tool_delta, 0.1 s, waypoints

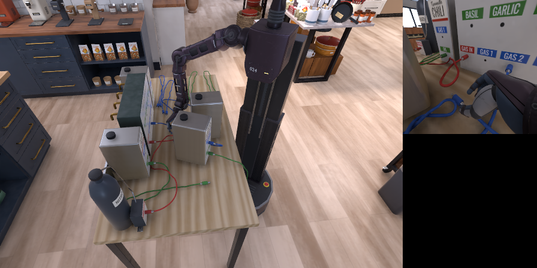R -167 929 936, 21 76 -62, -94 -3 -35, 15, tips 13 19 105, 13 58 105, 5 37 62, -8 34 56, -18 32 50. Base. Camera 1830, 0 71 70, 100 0 0

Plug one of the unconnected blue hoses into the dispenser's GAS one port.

R496504510492501509499t500500500i500500500m500500499r500500499l500500500 B500500500
